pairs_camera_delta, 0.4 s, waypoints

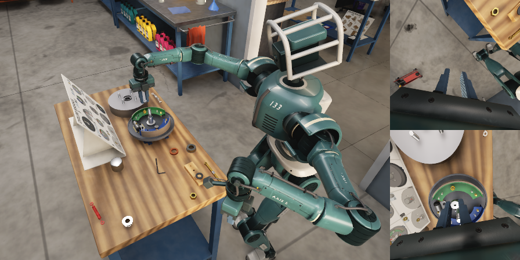R -250 -149 1343, 0 75 66, 87 -33 37, 18. L 116 260 822, 0 74 67, 50 -58 64, 26. Base. Camera 947, 1 -75 -67

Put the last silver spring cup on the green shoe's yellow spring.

R: position x=-12 y=+28 z=+46 rotation rx=+0.6 ry=+0.1 rz=+0.6 grip=-17 | L: position x=+0 y=+0 z=+0
